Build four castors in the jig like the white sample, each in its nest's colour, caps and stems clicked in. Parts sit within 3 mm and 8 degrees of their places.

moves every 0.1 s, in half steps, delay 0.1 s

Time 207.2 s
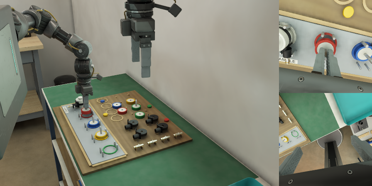C525 R501561417500600500520500402110e465467363 L433665561495600497544500410006e388555564

L504514503501500502500
L503508501500500500500
L500504500503500492500
L498506496506500486500
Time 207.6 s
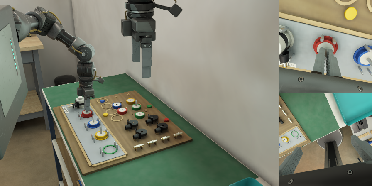C525 R501561417500600500520500402110e465467363 L433668561494600497544500410006e392557564

L496504497505500488500
hold
L500502500500500500500
hold
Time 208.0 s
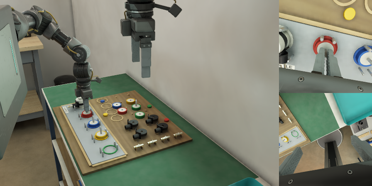C525 R501561417500600500520500402110e465467363 L433668561501600500544500410006e388556564

hold
L500502500499500498516
hold
hold
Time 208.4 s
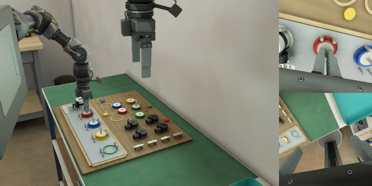C525 R501561417500600500520500402110e465467363 L433668561501600500544500410006e388556564

hold
hold
hold
L499490498
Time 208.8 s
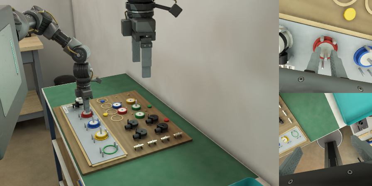C525 R501561417500600500520500402110e465467363 L433669561501600500544499410022e388556564

L499474498
L508450503500500500508
L524426508
L551426517502500499500
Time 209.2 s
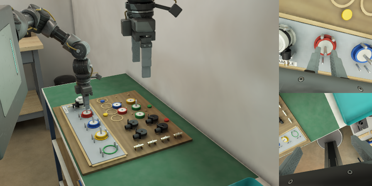C525 R501561417500600500520500402110e465467363 L434662562501600500544499410026e386554564

L583454528504500496500
L609486535504500491500
L619506537504500491500
L618512539504500491500
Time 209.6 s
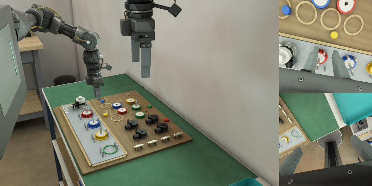C525 R501561417500600500520500402110e465467363 L451654567505600502544499410030e392554564

L617512538504500491500
L615510539504500491500e603518482
L617510538505500493500
L617510538507500492500
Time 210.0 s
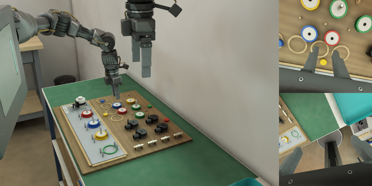C525 R501561417500600500520500402110e465467363 L473657575510599504544499410030e411558562

L614512537506500490500
L594518531
L556526519
L522526509
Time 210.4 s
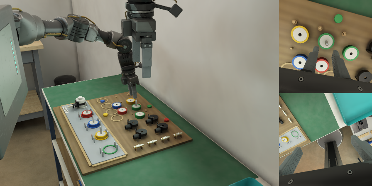C525 R501561417500600500520500402110e465467363 L494660581515599507544499410030e431563554

L504516503502500499500
hold
hold
hold
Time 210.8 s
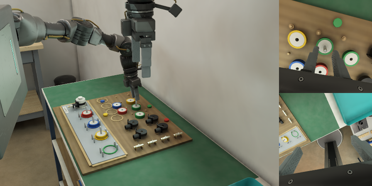C525 R501561417500600500520500402110e465467363 L495662582515599507544500410030e436566551

L498516501
L498532501
L498542501
L502540499
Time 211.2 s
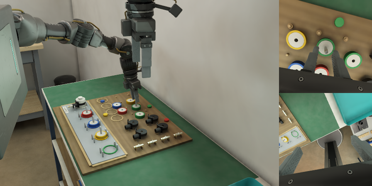C525 R501561417500600500520500402110e465467363 L495666582515599507544500410030e437568550

L500526500
hold
hold
L499498498500500500470
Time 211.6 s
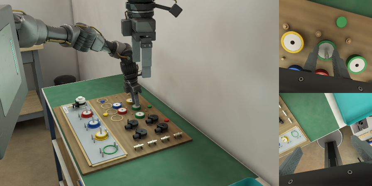C525 R501561417500600500520500402110e465467363 L495671582515599507544500410030e439572548

hold
hold
hold
hold
hold
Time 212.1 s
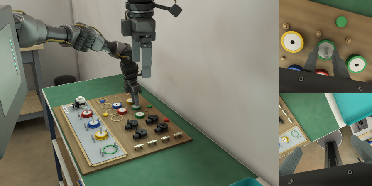C525 R501561417500600500520500402110e465467363 L495671582515599507544500410030e439571548

hold
hold
hold
hold
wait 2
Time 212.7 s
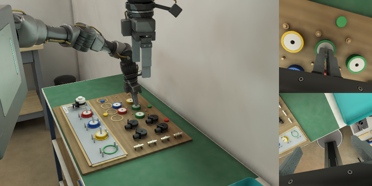C525 R501561417500600500520500402110e465467363 L495671582515599507544500410006e439571548

L499484498
L497466495
L493446477
L486438453
L479452421
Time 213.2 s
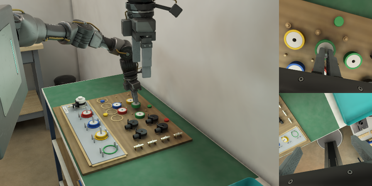C525 R501561417500600500520500402110e465467363 L495665580515599508544500410006e435567551

L471476401
L468494386
L468498386
L469498384
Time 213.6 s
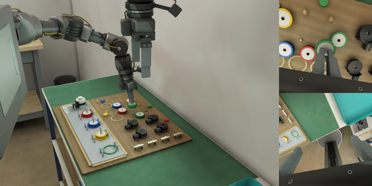C525 R501561417500600500520500402110e465467363 L490659563516598508544500410006e424563557

L468498386e496498502
L468498386
L468498386
L468498386
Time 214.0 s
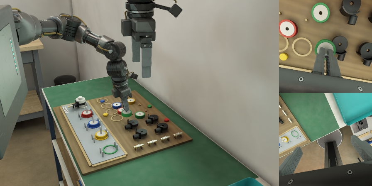C525 R501561417500600500520500402110e465467363 L484658541516598508544500410006e423563558

L468496386
L471496387
L468498386
L468498386e572510462
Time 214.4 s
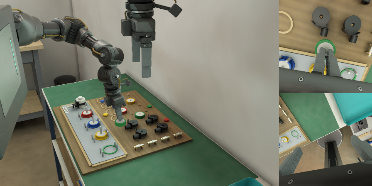C525 R501561417500600500520500402110e465467363 L477658518516598507544500410006e428566555

L469498388e593492449
L470498390e611474436
L471502398e609480423
L481512431
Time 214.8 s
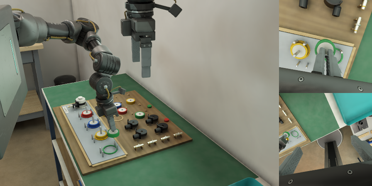C525 R501561417500600500520500402110e465467363 L471658496516598507544500410006e445566545

L489522465
L495520489
L497510499500500500500
hold
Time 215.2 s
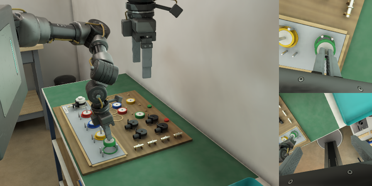C525 R501561417500600500520500402110e465467363 L468661486515599507544500410006e455567537

L500498500
hold
L502508499499500503500
L501524502496500509500
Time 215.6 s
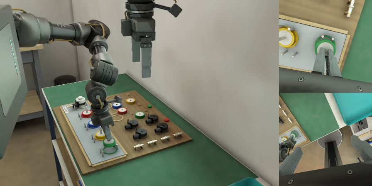C525 R501561417500600500520500402110e465467363 L468661487515599508544500410006e455567537

L501534502495500512500
L501530502496500509500
L503520501
L504510500499500503500
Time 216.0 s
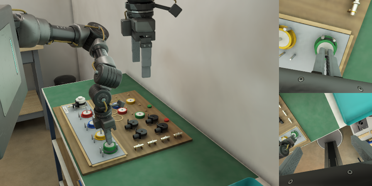C525 R501561418500600500520500402110e465467363 L469666487509599505544500410006e453570538

L504506498501500497500
L501508497505500488500
L499510498506500486500
L499508498502500490500
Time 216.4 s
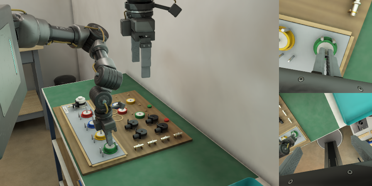C525 R501561417500600500520500402110e465467363 L469667487512599507544501410006e454571537

hold
hold
L500500500
L500500500502500499516
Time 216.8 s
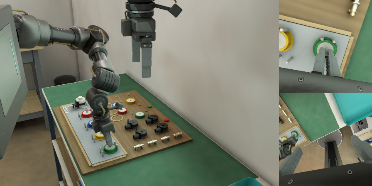C525 R501561417500600500520500402110e465467363 L469668487516599507544500410006e453573537

hold
hold
hold
hold
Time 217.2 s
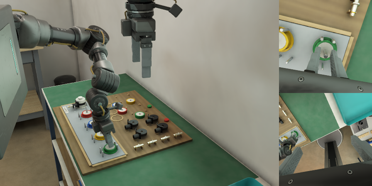C525 R501561417500600500520500402110e465467363 L469668487516598508544500410022e454573536

L498488501
L501472502
L507444505
L518428513499500503540e512432510
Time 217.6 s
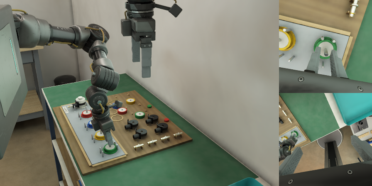C525 R501561417500600500520500402110e465467363 L469665487516598508544500410022e454571537

L538444532498500505500e496434522
L559476551496500509500e477456529
L572504564495500512500e471482528
L575520570495500512500e483494515
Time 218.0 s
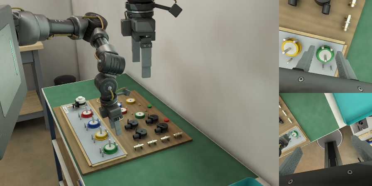C525 R501561417500600500520500402110e465467363 L477656494512599506544501410055e453560541

L576528567494500510500e494500505
L575530565494500510500
L572526560496500509500
L566524556497500508500
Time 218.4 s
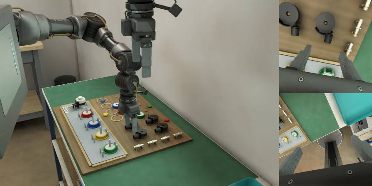C525 R501561417500600500520500402110e465467363 L492661508504600502544500410062e451560542

L551518544498500505500
L533512530497500504500
L516506514
hold
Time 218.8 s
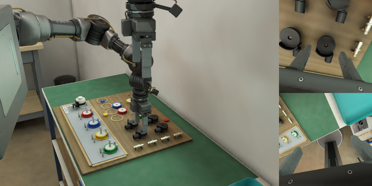C525 R501561417500600500520500402110e465467363 L502665516500600500544500410062e455562538

hold
L500498500
hold
L500504500
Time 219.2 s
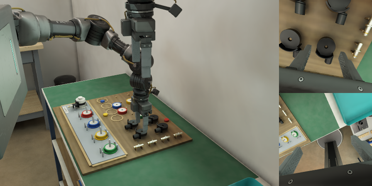C525 R501561417500600500520500402110e465467363 L502665516500600500544500410062e456562538

L499512498
L500524496
L501536497
L499540498502500499500
